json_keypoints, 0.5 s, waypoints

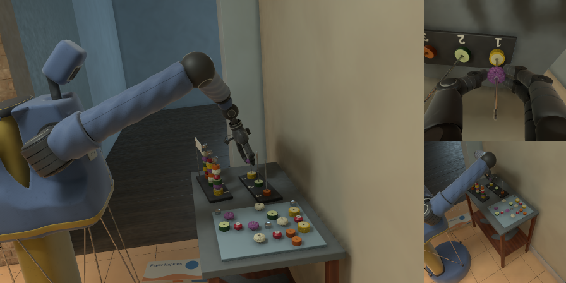R 817 208 113, 30 3 -95, -15 99 -1, 30, tips 0 -26 176, 15 26 178, -15 26 178. Base. Camera 556 -1371 736, 5 95 -31, 99 -8 -9
{"arm": {"points": [781.4, 204.5, 227.6, 821.3, 183.9, 113.6, 813.6, 233.0, 112.9], "thumb": [0.0, -26.2, 176.1], "index": [15.2, 25.9, 178.1], "middle": [-15.2, 26.3, 177.6]}, "base": [0.0, 0.0, 0.000]}

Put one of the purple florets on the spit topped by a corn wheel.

{"arm": {"points": [780.8, 203.7, 179.5, 820.9, 190.7, 65.8, 815.3, 225.9, 65.4], "thumb": [0.0, -24.1, 176.0], "index": [15.2, 24.5, 178.1], "middle": [-15.2, 25.2, 177.6]}, "base": [0.0, 0.0, 0.001]}
